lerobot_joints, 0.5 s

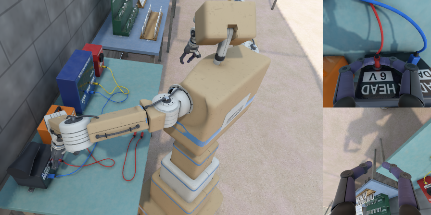R joints 117 47 -114 126 -77 -2 95, 376 -319 203, 23 -8 -97, 32 95 0, 23, tips 0 -20 146, 0 19 147. L joints 91 70 -121 82 -52 -6 51, 373 575 41, 17 13 -98, -60 80 1, 6, tips 0 12 128, 0 -11 129. Torso joints 561. Base. Camera -321 732 1037, 44 -55 -71, -72 -69 8
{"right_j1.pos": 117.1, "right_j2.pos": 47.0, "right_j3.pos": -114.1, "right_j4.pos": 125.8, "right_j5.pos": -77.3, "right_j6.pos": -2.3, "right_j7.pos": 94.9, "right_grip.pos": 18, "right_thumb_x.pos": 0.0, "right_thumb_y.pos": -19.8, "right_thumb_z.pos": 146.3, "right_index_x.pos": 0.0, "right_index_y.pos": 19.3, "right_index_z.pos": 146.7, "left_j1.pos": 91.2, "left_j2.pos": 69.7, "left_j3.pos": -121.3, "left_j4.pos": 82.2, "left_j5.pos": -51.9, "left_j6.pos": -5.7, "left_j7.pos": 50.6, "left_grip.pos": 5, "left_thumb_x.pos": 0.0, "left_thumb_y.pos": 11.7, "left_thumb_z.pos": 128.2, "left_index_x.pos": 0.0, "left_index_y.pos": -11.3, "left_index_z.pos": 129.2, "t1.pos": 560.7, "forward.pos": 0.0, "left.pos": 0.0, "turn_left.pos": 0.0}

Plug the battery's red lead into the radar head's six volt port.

{"right_j1.pos": 117.2, "right_j2.pos": 47.1, "right_j3.pos": -114.1, "right_j4.pos": 126.0, "right_j5.pos": -77.4, "right_j6.pos": -2.3, "right_j7.pos": 95.1, "right_grip.pos": 18, "right_thumb_x.pos": 0.0, "right_thumb_y.pos": -20.4, "right_thumb_z.pos": 146.3, "right_index_x.pos": 0.0, "right_index_y.pos": 19.3, "right_index_z.pos": 146.7, "left_j1.pos": 91.4, "left_j2.pos": 70.0, "left_j3.pos": -121.2, "left_j4.pos": 82.8, "left_j5.pos": -52.1, "left_j6.pos": -5.8, "left_j7.pos": 50.7, "left_grip.pos": 13, "left_thumb_x.pos": 0.0, "left_thumb_y.pos": 18.0, "left_thumb_z.pos": 129.3, "left_index_x.pos": 0.0, "left_index_y.pos": -16.7, "left_index_z.pos": 130.1, "t1.pos": 560.7, "forward.pos": 0.0, "left.pos": 0.0, "turn_left.pos": 0.0}
